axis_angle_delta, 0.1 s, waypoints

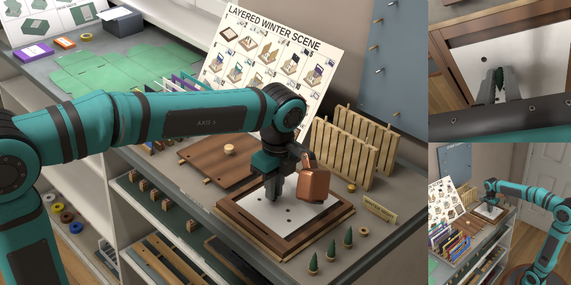R 561 57 59, 0 0 -100, 96 29 0, 14. Base. Camera 61 -754 875, 33 74 -58, 91 -40 -1

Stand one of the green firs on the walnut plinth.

position: 0.0 0.0 -1.0; rotation: 0.29 -0.13 0.95 0.8; gripper: 0.0
base: 0.1 -0.1 0.0
